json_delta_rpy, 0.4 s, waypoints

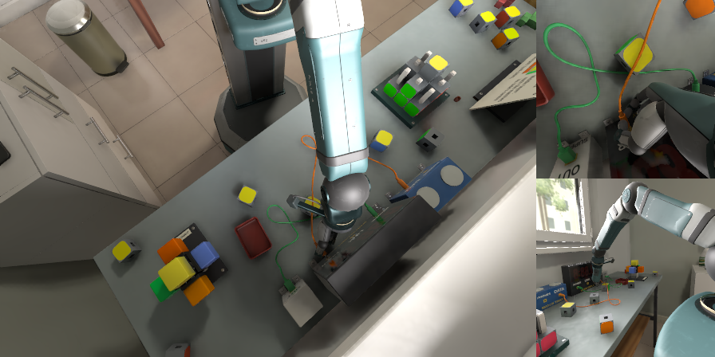R 746 -96 34, 67 -48 -56, -24 58 -78, 2, tips 18 34 107, 19 56 108, 6 45 63. Camera 686 -197 639, -25 7 -97, 34 94 -2

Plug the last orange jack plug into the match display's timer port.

{"arm": {"position": {"x": 5.2, "y": 0.8, "z": -0.1}, "rotation": {"roll": 0.1, "pitch": 0.0, "yaw": 0.0}, "grip": 0.00, "thumb": {"thumb_x": 0.0, "thumb_y": 9.5, "thumb_z": -4.6}, "index": {"index_x": 1.0, "index_y": -8.5, "index_z": -4.7}, "middle": {"middle_x": 0.0, "middle_y": 0.0, "middle_z": -0.1}}}
